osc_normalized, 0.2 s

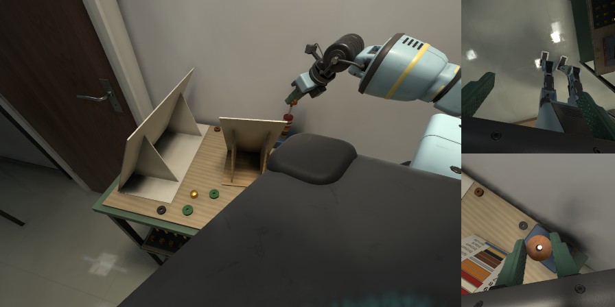R 373 -636 222, 52 -13 -84, -23 -97 1, 32. L 260 240 388, 0 0 -100, 0 -100 0, 110. Base. Head -46 46. Camera 115 -58 556, 49 -50 -71, -72 -70 0

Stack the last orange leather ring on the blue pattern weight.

[0.008, -0.001, -0.044, 0.000, 0.000, 0.000, 0.51, 0.000, 0.000, 0.000, 0.000, 0.000, 0.000, -1.00, 0.000, 0.000, 0.000, 0.000, 0.000]
